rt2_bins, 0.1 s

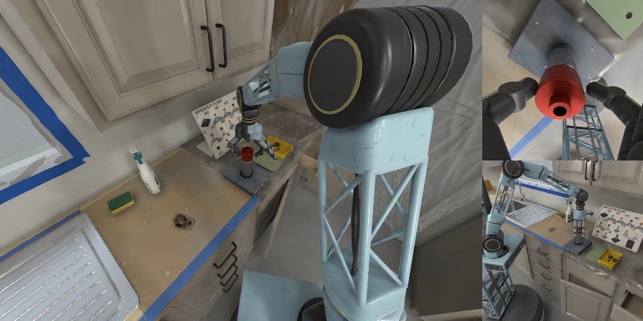R 629 287 1089, -1 0 -100, 11 -99 0, 61, tips 0 -43 169, 30 119 162, 0 41 170, -30 124 157. Base. Head 10 44. Camera 21 217 1640, 71 12 -70, 17 -99 0

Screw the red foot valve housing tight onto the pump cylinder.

0 128 128 128 129 128 162 152 128 128 128 128 128 128 128 128 128 128 128 128 128 128 128 128 128
